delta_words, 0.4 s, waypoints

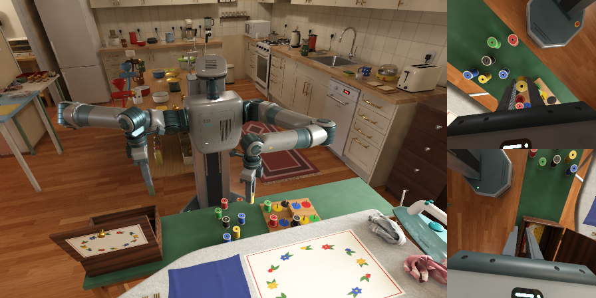R -307 597 725, 1 100 0, 29 0 -96, 20. L 93 730 763, 0 100 0, 41 0 91, 29. Base. Camera 1633, -2 54 84, 100 3 0

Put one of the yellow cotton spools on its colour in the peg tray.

R right 0 L right 108 down 2 away 20 ccw 30 close 4 B500500500
